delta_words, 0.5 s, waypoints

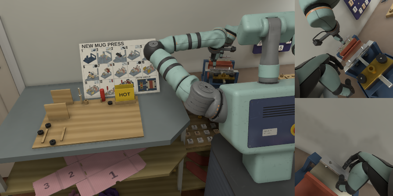R 413 557 1287, -6 100 0, 20 1 98, 9, tips 13 24 90, 16 53 93, 5 38 53. L 324 515 1091, 0 100 0, -16 0 -99, 19, tips 14 -18 91, 14 -61 91, 5 -36 62. Base. Camera 688, -2 54 84, 100 3 0

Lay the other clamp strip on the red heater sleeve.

R down 7 tipaway 0 close 9t500506497i501491496m500500500 L right 0 open 1t500500500i500500500m500500500 B500500500
